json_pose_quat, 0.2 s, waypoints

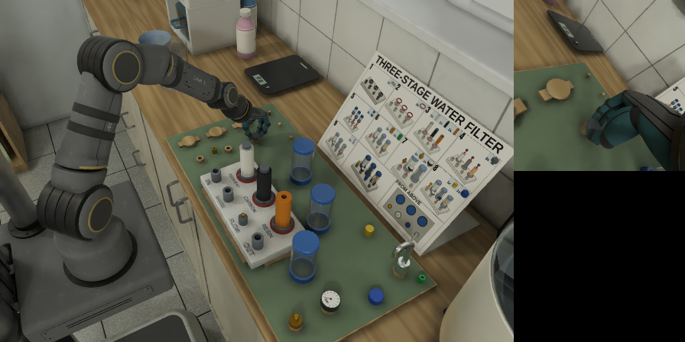R 534 221 43, 0 0 -100, 98 18 0, 16, tips 13 26 104, 18 55 105, 3 54 105. Base. Camera 133 -571 822, 32 61 -72, 89 -46 -1
{"arm": {"position": [0.534, 0.221, 0.043], "rotation": [0.001, 0.642, 0.767, 0.000], "gripper": 0.016, "thumb": [0.013, 0.026, 0.104], "index": [0.018, 0.055, 0.105], "middle": [0.003, 0.054, 0.105]}, "base": [0.000, 0.000, 0.000]}

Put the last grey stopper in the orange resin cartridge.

{"arm": {"position": [0.533, 0.217, 0.086], "gripper": 0.001, "thumb": [0.014, 0.035, 0.101], "index": [0.018, 0.048, 0.103], "middle": [0.003, 0.051, 0.104]}}
